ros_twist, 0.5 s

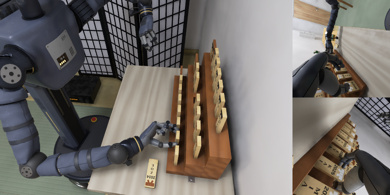R 639 -102 904, 97 23 -6, -23 97 -1, 42, tips 15 18 124, 23 75 126, 7 75 126, -10 42 57, -22 41 52. L 407 303 997, 54 -6 -84, 10 99 0, 44, tips 15 -17 124, 24 -76 125, 7 -76 125, -9 -40 66, -21 -39 59. Base. Camera 708 -489 1585, -27 60 -76, 93 36 -5

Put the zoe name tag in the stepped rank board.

right_twist: {linear: {x: -0.041, y: -0.021, z: 0.002}, angular: {x: 0.20, y: 0.28, z: -0.25}}
right_gripper: {position: 0.044}
right_thumb: {thumb_x: 0.000, thumb_y: 0.003, thumb_z: 0.000}
right_index: {index_x: 0.000, index_y: -0.002, index_z: 0.000}
right_middle: {middle_x: 0.000, middle_y: 0.000, middle_z: 0.000}
right_ring: {ring_x: 0.000, ring_y: -0.001, ring_z: 0.010}
right_little: {little_x: 0.002, little_y: -0.004, little_z: 0.011}
left_twist: {linear: {x: 0.000, y: 0.000, z: 0.000}, angular: {x: 0.00, y: 0.00, z: 0.00}}
left_gripper: {position: 0.044}
left_thumb: {thumb_x: 0.000, thumb_y: 0.000, thumb_z: 0.000}
left_index: {index_x: 0.000, index_y: 0.000, index_z: 0.000}
left_middle: {middle_x: 0.000, middle_y: 0.000, middle_z: 0.000}
left_ring: {ring_x: 0.000, ring_y: 0.000, ring_z: 0.000}
left_little: {little_x: 0.000, little_y: 0.000, little_z: 0.000}
cmd_vel: {linear: {x: 0.000, y: 0.000}, angular: {z: 0.000}}
